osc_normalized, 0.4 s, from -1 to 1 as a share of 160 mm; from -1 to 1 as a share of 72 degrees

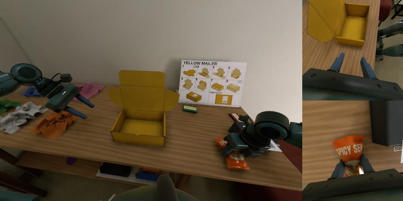R 362 -299 29, 11 1 -99, 4 -100 0, 44. L 408 321 162, 14 -57 -81, -99 0 -17, 50. Base. Camera 116 10 458, 80 9 -59, 11 -99 0

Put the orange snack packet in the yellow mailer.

[-0.002, -0.001, 0.415, 0.000, 0.000, 0.000, 0.21, 0.000, 0.000, 0.000, 0.000, 0.000, 0.000, 0.08, 0.000, 0.000, 0.000]
